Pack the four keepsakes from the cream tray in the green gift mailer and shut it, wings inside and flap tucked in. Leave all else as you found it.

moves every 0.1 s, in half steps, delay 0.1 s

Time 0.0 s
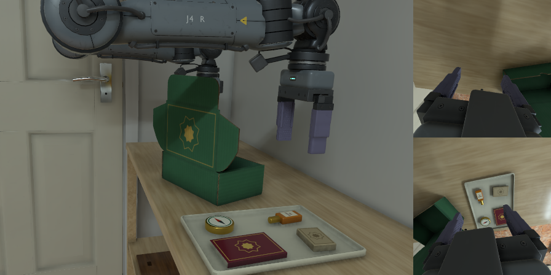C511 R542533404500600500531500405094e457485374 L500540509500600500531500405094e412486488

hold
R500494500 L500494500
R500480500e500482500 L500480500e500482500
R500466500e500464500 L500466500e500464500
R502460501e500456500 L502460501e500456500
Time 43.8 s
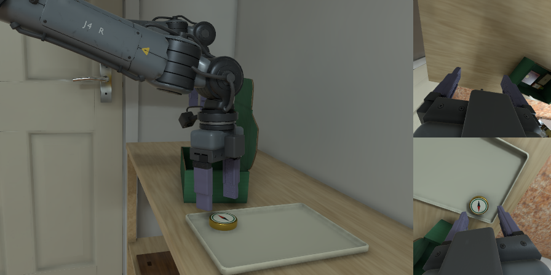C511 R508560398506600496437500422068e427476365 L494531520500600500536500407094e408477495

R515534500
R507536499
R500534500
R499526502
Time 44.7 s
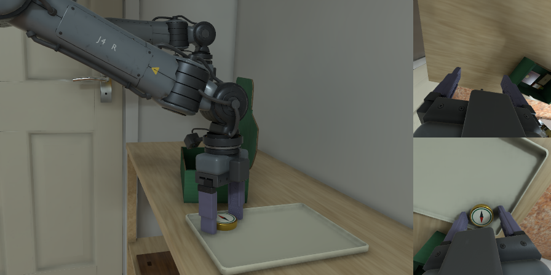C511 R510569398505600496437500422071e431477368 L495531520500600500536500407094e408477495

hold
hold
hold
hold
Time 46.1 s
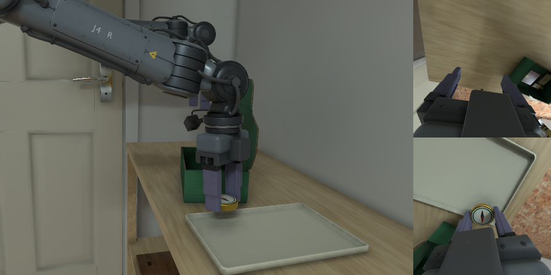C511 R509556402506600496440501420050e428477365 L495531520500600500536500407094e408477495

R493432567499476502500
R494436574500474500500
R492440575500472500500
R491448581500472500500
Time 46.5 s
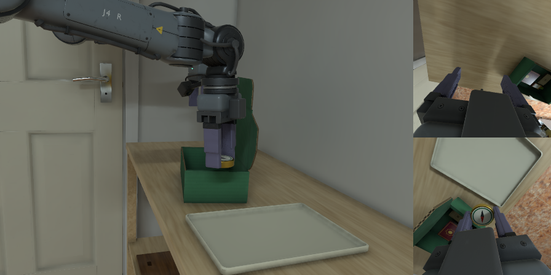C511 R508542417506600497457500410050e433477364 L495531520500600500536500407094e408477495

R490460587500470500500
R491480592500468500500
R490498594502466501500
R489518596502466501500
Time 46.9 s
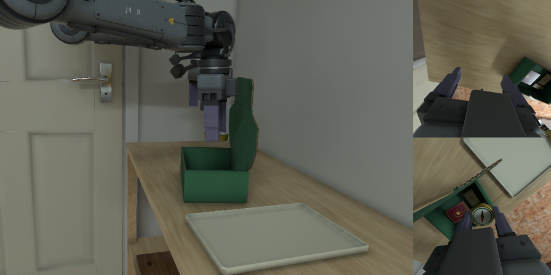C511 R505537437507600498480500402050e441478370 L495531520500600500536500407094e408477495

R489532591500468500500
R490538583500470500500
R491540577502474501500
R493532560502480501500
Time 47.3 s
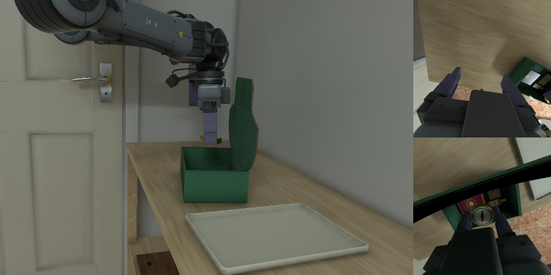C511 R503545456507600500503500400050e449477382 L495531520500600500536500407094e408477495

R495522541502484501500
R498510521
R499502506500498500500
hold
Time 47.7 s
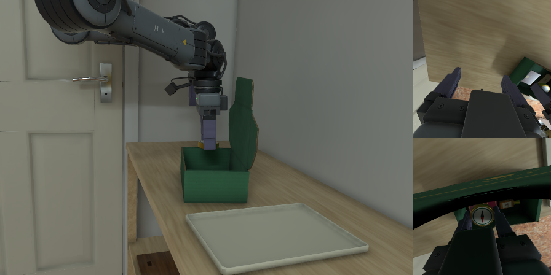C511 R503548462507600501510500401050e452477386 L495531520500600500536500407094e408477495

hold
R501524498
R499550497e514498502
R498568499500498500500
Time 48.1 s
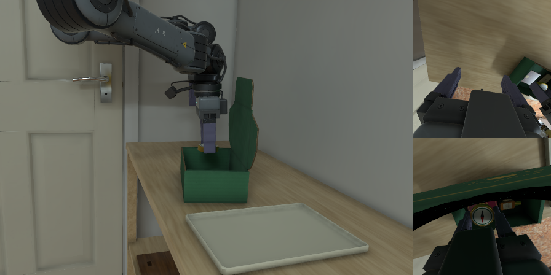C511 R502553462507600500510500401050e453476386 L495531520500600500536500407094e408477495

R502572501
R499560502
R500538500501500498510
R501518498501500498508
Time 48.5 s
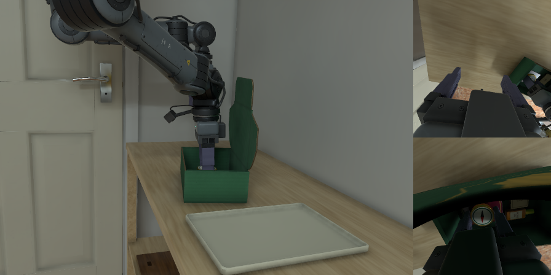C511 R502566462507600500511500401050e456475390 L495531521500600500536500407094e408477495

hold
R500500500
hold
hold
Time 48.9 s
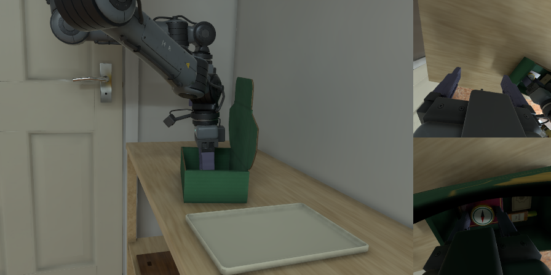C511 R502567462507600501511500401060e456475390 L495531521500600500536500407094e408477495

hold
hold
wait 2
R500478500 L504486491502514496460
R500454500 L509472480504530491460
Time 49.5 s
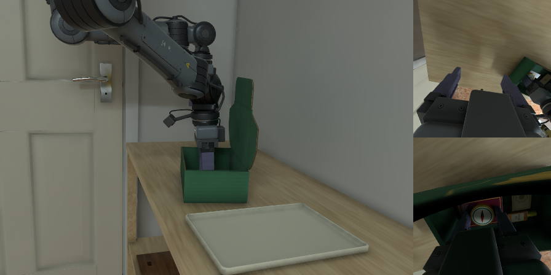C511 R502565462507600501511500401058e456476389 L495530520501600501532500405094e407477495

R500432500 L514458469506546485460
R500424500 L516452463507552483500
R500450500 L510470476504534491500
L505490493502510496460
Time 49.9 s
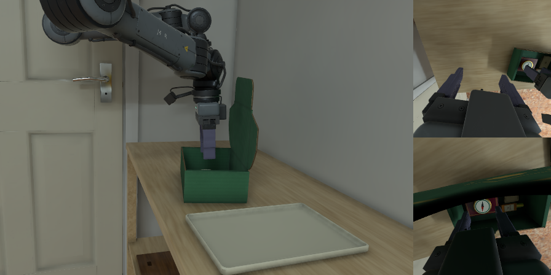C511 R502552462507600501511500401058e453477386 L498522513511599503501503400070e404478492

L500500500500500500460e495500511
L500500500500500500468e496500514
L500500500e499500508
Re489500506
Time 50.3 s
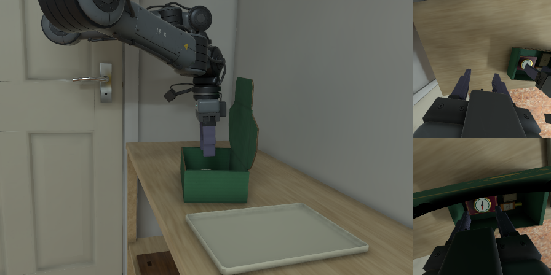C511 R502552462507600501511500401058e453477386 L498521513512599503501503400036e403478494

Re481502514
Re481502514
Re483500514
R500498500e486498518
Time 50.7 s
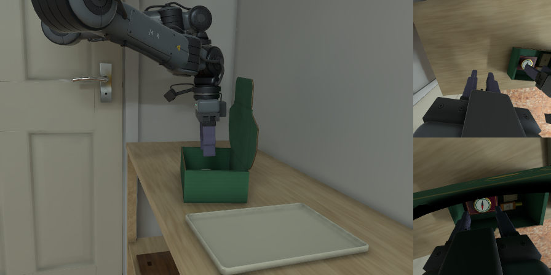C511 R502552462507600501511500401058e449477389 L498521513512599503501503400024e403478494

Re487498520
R500500500500500500466e487498520
R504484486498488499500e493502497 L505486489502516496500
R508458466495470496500 L513460471506542487500
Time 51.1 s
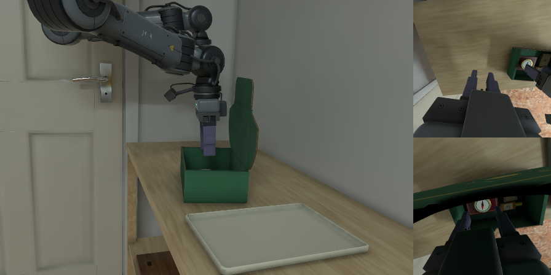C511 R503550461507600501515500401058e446477391 L498520513513599503496504400024e403478494

R512446446493456495500 L517446455508558482500
R513452436492446494500 L519444451508562482500
R513458434492442492500 L522444455508562482500
R514460432492442492500 L521448457509562484500
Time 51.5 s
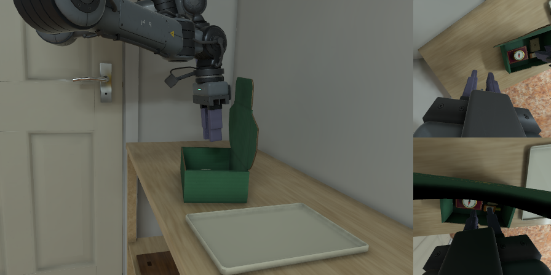C511 R505539448512599499551493414024e447478375 L502508503528596500453513413024e401478487

R514460432492442494500 L522468459508562492500
R514460432492440494500 L528494466508562501500
R516460433492440492500 L533520473510562513500
R515460435492442492500 L537542481512560523500
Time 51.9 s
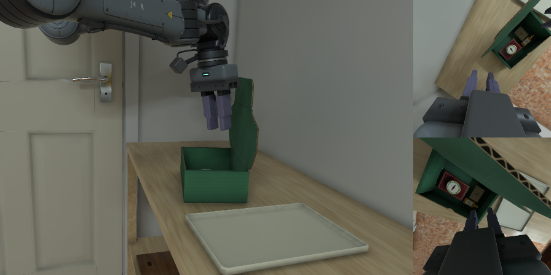C511 R509530433518598501583485446024e443477361 L508506495525597493418517446024e410476480

R515460435492442494500 L537552485512556527500
R515462435492442494500 L535554489512554527500
R520462439493442497500 L527552492510544522500
R528462445493442501500 L515546496505526513500
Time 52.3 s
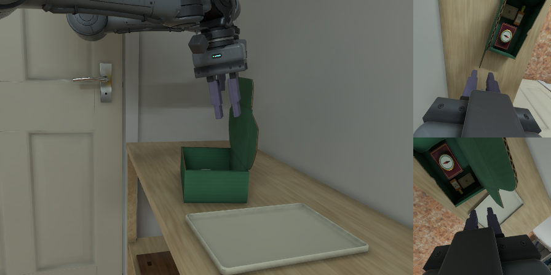C511 R513521418521598504597480489024e431476360 L516518492503600496401502484024e426472487

R541476470494456513500 L506532501502512505500
R559494504494476528500 L502514501
R557508525495490531500
R538520523498496521500
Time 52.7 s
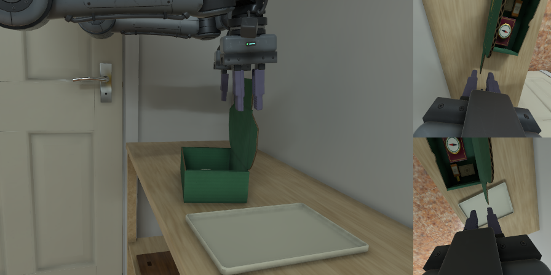C511 R523519417504600504599496512024e438478383 L517522493501600497401500489024e427472488

R513522510498500510500
hold
hold
hold
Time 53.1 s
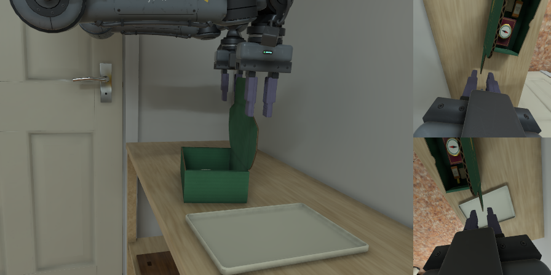C511 R525521418499600503599500512024e442478385 L517522492501600496401500489024e427472488

R500504500 L500502500
R498522499 L501520498
R497538501500502500500 L501538498
R497542501 L501542498500502500500
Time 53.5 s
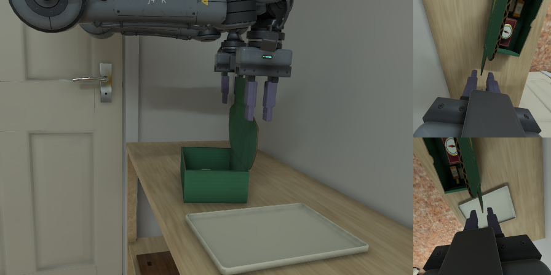C511 R525526418499600503599500511024e441478384 L517526492500600496401500489024e427472490

R497536501501502498494 L501536498500502500494
R498522499 L500522500
R498508499500500500500
hold
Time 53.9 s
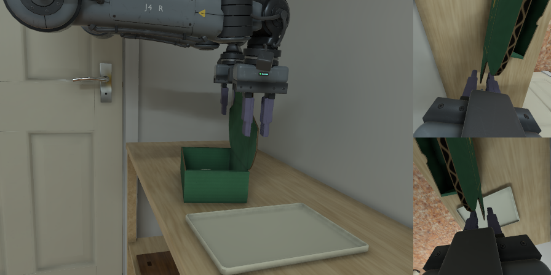C511 R524531418500600504599500510024e441478382 L517531492500600496401500490017e427472491

R502498501 L503498499500500500494
R500498500500500500494
L500500500500500500496
R500500500500500500496
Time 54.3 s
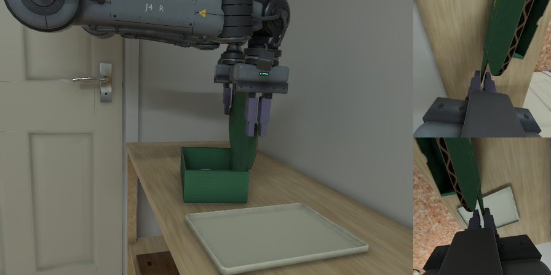C511 R524531418500600503599500510012e441478382 L517531492500600496401500490005e428472491

L500500500500500500497
R500500500500500500497
L500500500
hold
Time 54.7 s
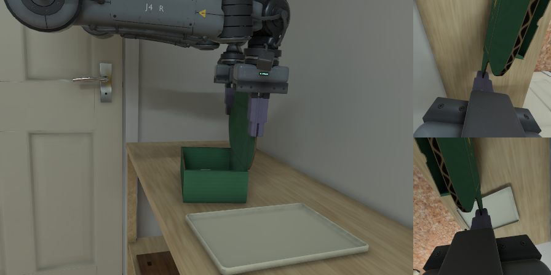C511 R524531418500600503599500510002e441478382 L517531492500600496401500490002e428472491

R499500502500502500500 L498500499500498500500
R493500501500518500497 L492500499500482500504
R484500502500536500500 L485500495500464500500
R472500503501556498500 L474500491501444498500
R464502508502574496504 L465502485500426496500
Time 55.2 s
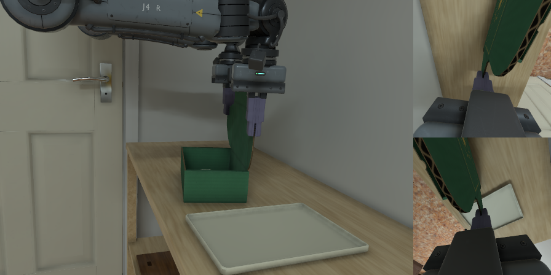C511 R522531418501600504600500491002e438478379 L515531491502600497404501471002e423474490

R457504514502586494500 L460504476498412495500
R456504520503594493500 L463504471497406492500
R460504526505594493500 L468504464497406492500
R467506531508590492500 L473506462495410491500
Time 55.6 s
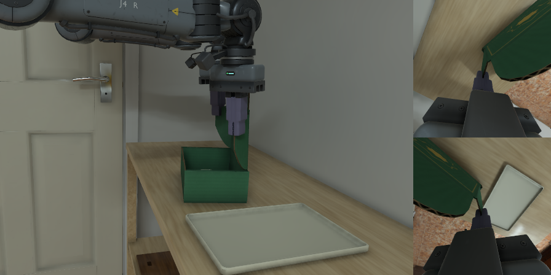C511 R513532421508600503572496431002e434478368 L507532486509600499443504418002e410477490

R473506532510582491500 L479508463492418488500
R477508529512572488500 L482508466491428485500
R481510524511556485500 L484510471492444483500e465504489
R481512518509540480500 L485514478494458478500e457502484
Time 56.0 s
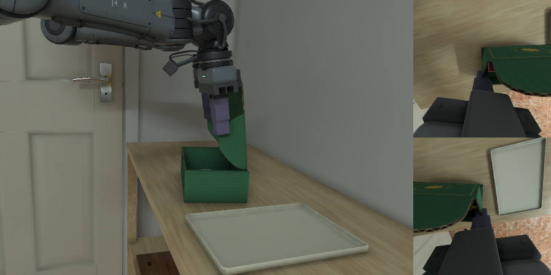C511 R508533428519598502521498402002e439476359 L502533479519598502499502400002e402478490

R480518511509524474500e528488455 L482518486497476472500e436502481
R477524503507510468500e530486456 L477524492499492467500
R474528500505502463500e533488464 L476528496503498462500
R477530497504498460500 L477530497504500460500
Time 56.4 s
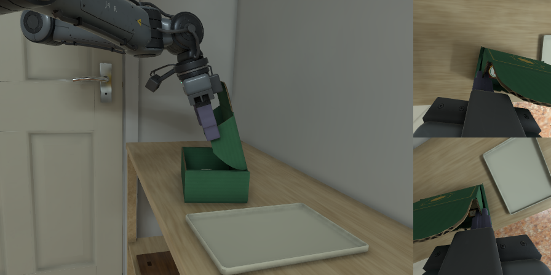C511 R503537429540592504505502400002e446474350 L499537476540591504515498401002e386478486

R481532498502498460500 L480532500504502460500
R484532497501498461500 L482532501506504461500
R488526497501496468500 L486528503505504467500
R493520497500496476500 L491522500504504476500
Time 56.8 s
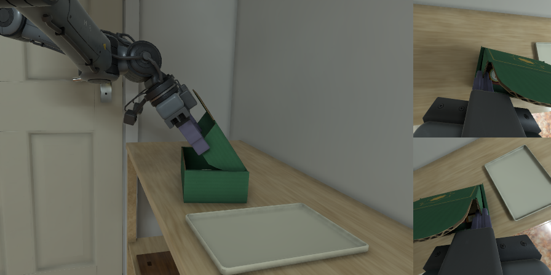C511 R499544429566575507508502400002e444474351 L494544476566575507513498401002e374475487

R496510498499498487500 L496512500503502488500
hold
hold
L500502500500500500500
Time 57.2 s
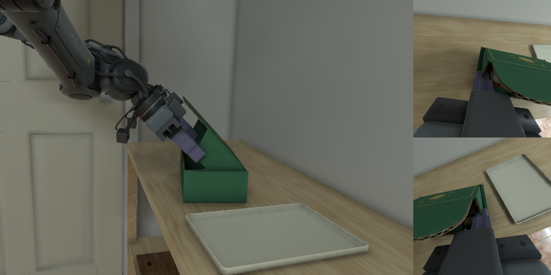C511 R498546428571570507509501400002e443475353 L494546476572569507511499401002e372475488

hold
R500500500500500500516
hold
hold
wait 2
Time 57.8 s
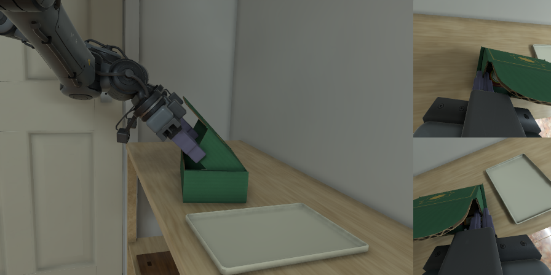C511 R498546428572569507509501400018e443475353 L494546476572569507511499401002e372475488

hold
R490490498
R473474497
R466468477e470492474
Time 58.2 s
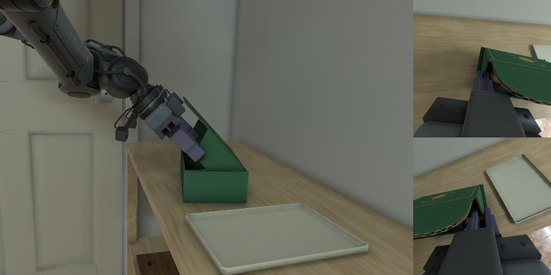C511 R496543428571570507509501400018e442475352 L494546476572569507511499401002e372475488

R476472444e457480444
R509484430494488504494e485468419
R553498442483466510500
R582504468475452513500 L501500498
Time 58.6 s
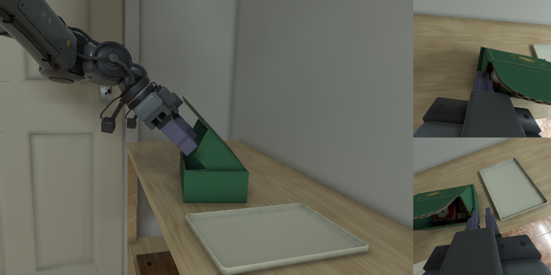C511 R498540416568573511521495402018e441468336 L493546476572569508511499401002e372475488

R582504492474450515500e599454443
R571506507473450517496e588460462
R569506512473452517500
R566508518473452517497e540494509
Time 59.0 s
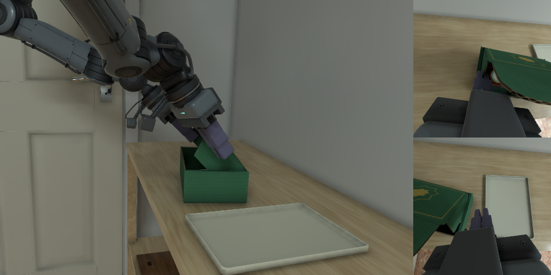C511 R515541416553583518557481420006e459460328 L494546476572569508511499401002e372475488

R564508523473450517500e515518535
R555514550472444520500e523540578
R543520582466436522500e550544620
R532518612467436521500
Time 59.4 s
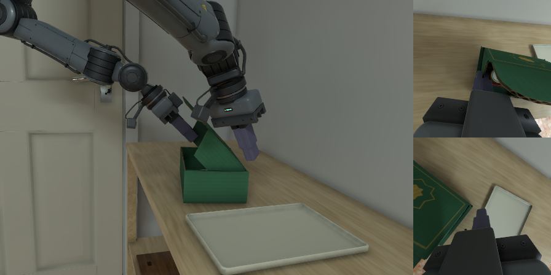C511 R527544427534593516587476456000e467467344 L494546476572569508511499401002e372475487

R516520625467438521500
R504526622470442520500
R503530615473448517500
R495548576480466511500
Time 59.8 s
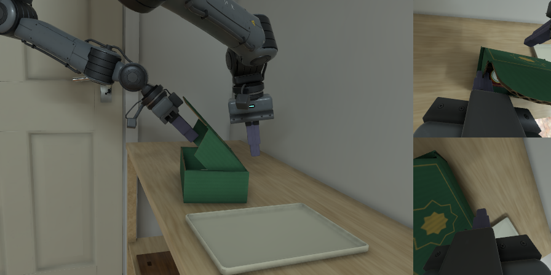C511 R530550453515599505599485502000e482467380 L494546476572569508511499401002e372475487

R488568534491484505500
R480568500497496503500
R481544494 L499502497498500499518
R486520496
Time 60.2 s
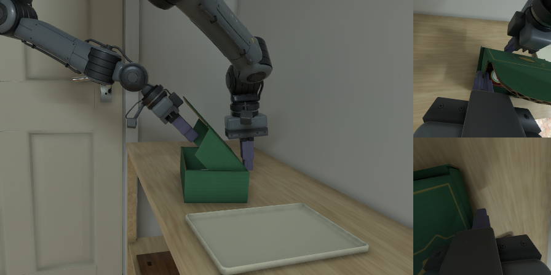C511 R527562458512599501599488510000e484464391 L494546476572569508511499401002e372475487

hold
hold
hold
hold
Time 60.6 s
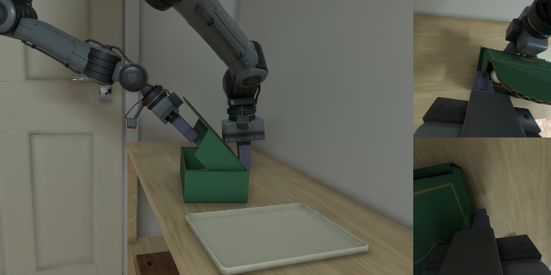C511 R526563458512599501599488510000e483465390 L494546476572569508511499401003e372475488

L500500500
hold
hold
L490490498
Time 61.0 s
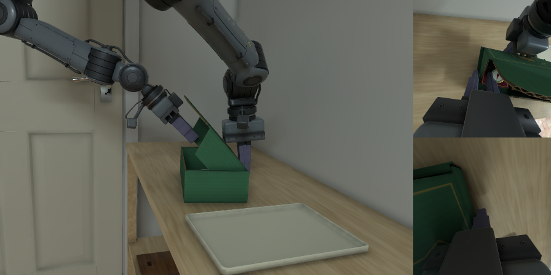C511 R526562458512599501599488510000e483465390 L494546476572569507511499401020e372475488

L475476498
L459460489
L449448476
L446442464499500502500e449480491
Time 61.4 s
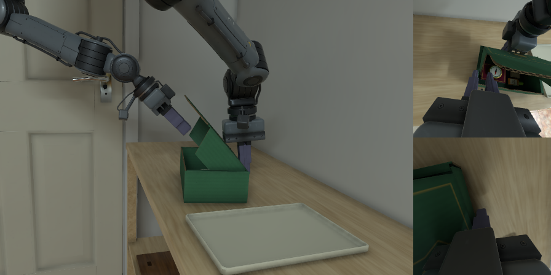C511 R526562458512599501599488510000e483465390 L486538473572569507511499401020e363472487

L448440458501500503500
L464434452499500506500
L485432450500500511500
L509434454500500515500
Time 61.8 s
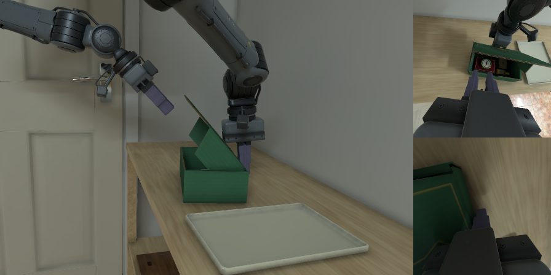C511 R526562458512599501599488510000e483465390 L478523463568573507511499401020e357468481

L529440458501500518500
L539460471500502515500
L539486486
L525500498501500503500
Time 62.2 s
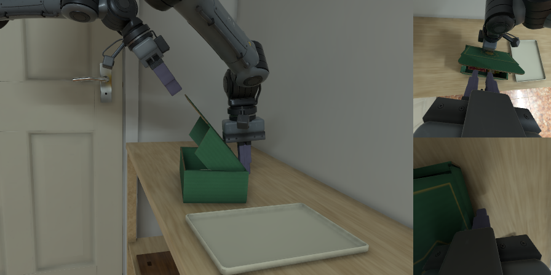C511 R526562458512599501599488510000e483465390 L485515457560579506510500401020e368471469

L509502500
hold
hold
R497502501 L507506503
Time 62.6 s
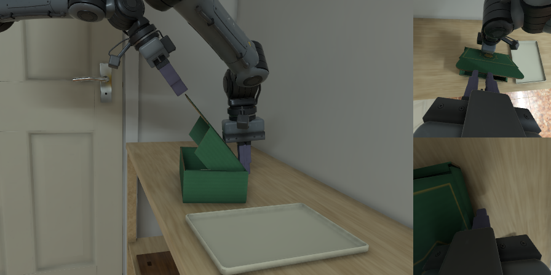C511 R526562458512599501599488510000e483465390 L486515457560580506510500401020e370471468

R495502502 L515512505
L512516503
L500520500
L489530500500502500500
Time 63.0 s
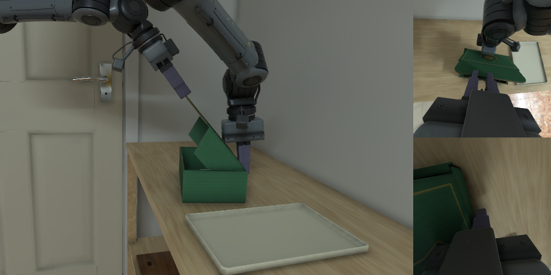C511 R525563458512599501599488510000e483465390 L487518457560580506510500401020e370471469

L487536499500502496500
L483542499500500491500
L481548498500500489500
L487552499502500490500
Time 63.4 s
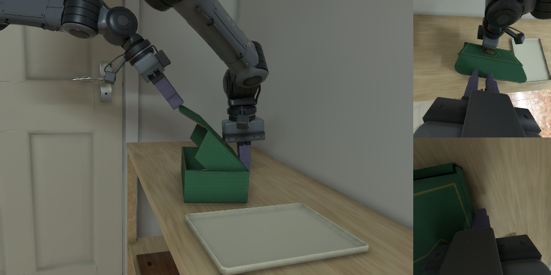C511 R526563458512599501599488510000e483465390 L483525457564577506510500400020e364470473

R496502500499500497500 L494556499502500490500
R496504500500500496500 L500558500
R497506501500500496500 L504558502
R498508499500500496500 L510554502499500497500
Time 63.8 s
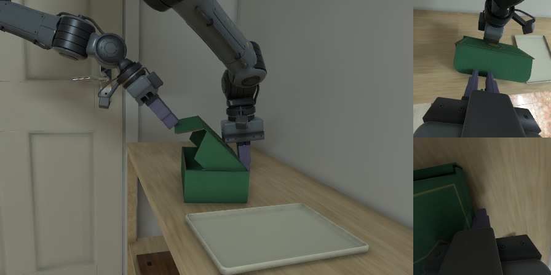C511 R526563458514599501598486510000e483465390 L482537457567574507510500400020e364471475

R498508499501500494500 L514550502
R498508499501500494500 L518542503
R498508499501500494500 L521536502
R500506500501500492500 L518528503
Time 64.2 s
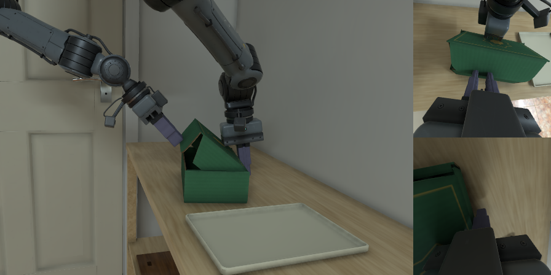C511 R527564458519598502598481510000e483465389 L486547457568573507510500400020e369473476

R500506500501500492500 L514520502
R502508501502500490500 L511512500
R504510500502500486500 L504506500
R507510499501500483500
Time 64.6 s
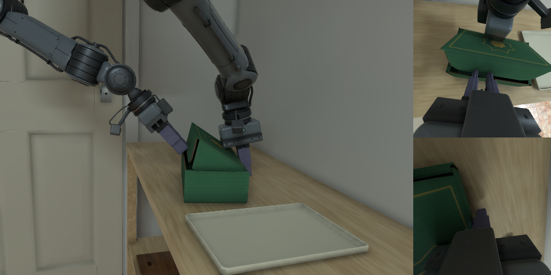C511 R528564458526597503596474510000e483466387 L488550458568573507510500401020e372473476

R507510499502500481500 L499502502
R507510499501500483500 L500502500
R505510498501500487500 L498502499
R503512497 L496500500
